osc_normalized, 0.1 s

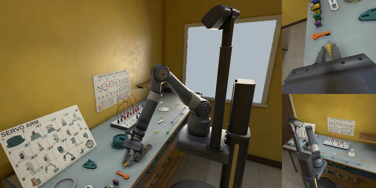R 341 449 15, -2 79 -61, 100 3 0, 25. Base. Camera -106 1036 606, 49 -83 -27, -87 -50 -3

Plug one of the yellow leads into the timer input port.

[0.000, 0.000, 0.000, 0.000, 0.000, 0.000, 1.00, 0.000, 0.000, 0.000]
